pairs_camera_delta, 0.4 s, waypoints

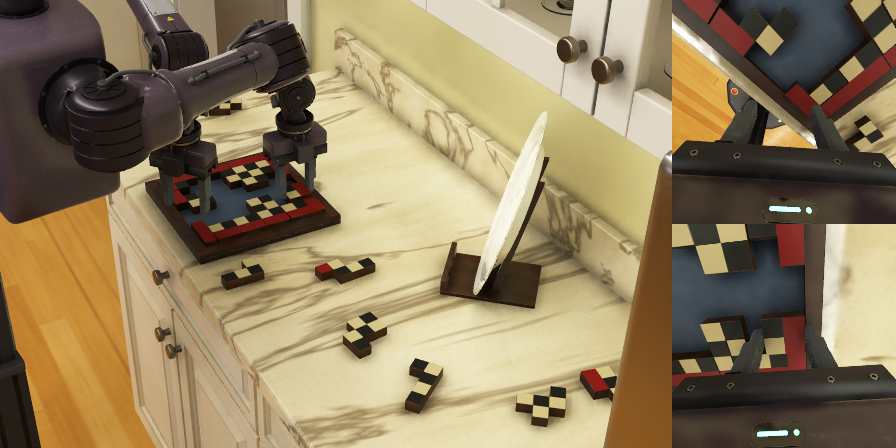R -76 -68 2004, -1 83 55, 88 -26 40, 46. L -266 -40 1894, -1 83 56, 92 22 -31, 61. Base. Camera 1096, 0 -83 -55

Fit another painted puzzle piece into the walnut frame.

R: position x=+2 y=+7 z=+4 grip=-11 | L: position x=+0 y=+0 z=+0 rotation rx=+0.0 ry=+0.0 rz=+0.0 | base forward=+0 left=+0 turn_left=+0.0
